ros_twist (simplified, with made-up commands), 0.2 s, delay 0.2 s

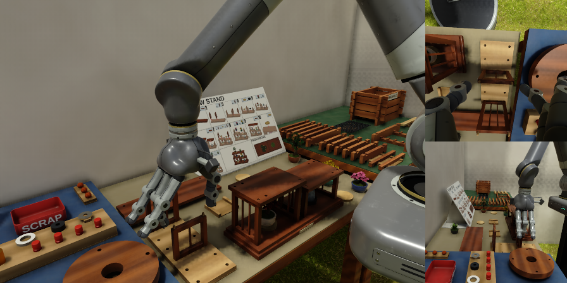R 494 194 136, 0 0 -100, 24 97 0, 103, tips 0 -65 176, 30 123 159, 0 62 178, -30 123 159. Base. Camera 61 625 524, 60 -72 -35, -78 -63 -3

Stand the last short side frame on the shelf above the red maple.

twist: {linear: {x: 0.001, y: 0.000, z: -0.087}, angular: {x: 0.00, y: 0.00, z: 0.00}}
gripper: {position: 0.103}
thumb: {thumb_x: 0.000, thumb_y: 0.000, thumb_z: 0.000}
index: {index_x: 0.000, index_y: 0.000, index_z: 0.000}
middle: {middle_x: 0.000, middle_y: 0.000, middle_z: 0.000}
ring: {ring_x: 0.000, ring_y: 0.000, ring_z: 0.000}
cmd_vel: {linear: {x: 0.000, y: 0.000}, angular: {z: 0.00}}
